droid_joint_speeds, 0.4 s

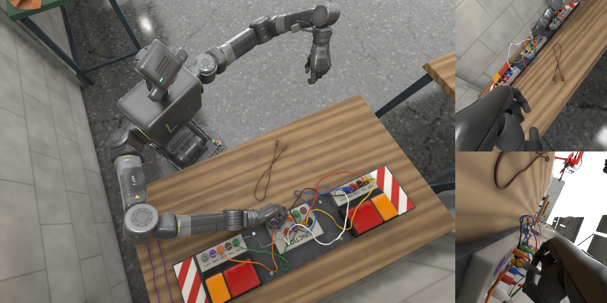R joints 119 27 -130 85 122 12 -89, 709 -46 921, 94 10 -32, -12 99 -4, 0, tips 19 40 105, 18 61 107, 6 45 63, -11 43 56, -22 42 51. L joints 85 82 -37 87 110 -98 -33, 419 473 1042, 0 0 -100, -70 71 0, 15, tips 17 -25 106, 17 -68 108, 6 -43 75, -10 -40 66, -21 -39 60. Torso joints 181. Base. Camera 552 -159 1781, -23 21 -95, 76 65 -4

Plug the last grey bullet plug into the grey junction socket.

[-0.02, -0.05, 0.12, -0.11, -0.03, -0.36, 0.14, 1.00, 0.000, 0.000, 0.000, 0.000, 0.000, 0.000, 0.000, 0.000, 0.000, 0.000, 0.000, 0.000, 0.000, 0.000, 0.000, 0.00, 0.00, 0.00, 0.00, 0.00, 0.00, 0.00, 0.84, 0.000, 0.000, 0.000, 0.000, 0.000, 0.000, 0.000, 0.000, 0.000, 0.000, 0.000, 0.000, 0.000, 0.000, 0.000, 0.000, 0.000, 0.000, 0.000]
